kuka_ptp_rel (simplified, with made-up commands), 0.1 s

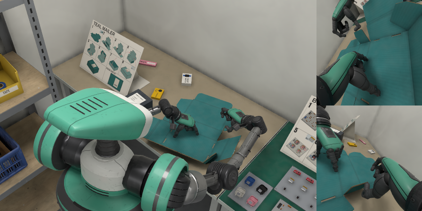R joints 56 23 -12 44 82 -72 -61, 657 -230 74, 8 44 -90, 65 66 38, 26, tips 18 19 106, 16 76 108, 6 43 74, -10 40 66, -21 39 60. L joints 52 7 -51 72 46 -62 -13, 556 -79 13, 2 0 -100, -55 83 -1, 69, tips 15 11 123, 15 -103 125, 6 -43 75, -10 -40 67, -22 -39 59. Torso joints 252. Base. Camera -482 -426 1269, 64 31 -70, 44 -90 0

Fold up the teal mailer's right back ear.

R: PTP_REL {A1 0.14, A2 -0.46, A3 -1.08, A4 0.94, A5 -1.09, A6 0.01, A7 0.08}
R: GRIP(30.6)
R: SET_thumb({thumb_x -0.8, thumb_y -1.0, thumb_z 0.3})
L: PTP_REL {A1 -0.09, A2 0.13, A3 -0.03, A4 0.36, A5 -0.11, A6 -0.08, A7 0.19}
L: GRIP(54.5)
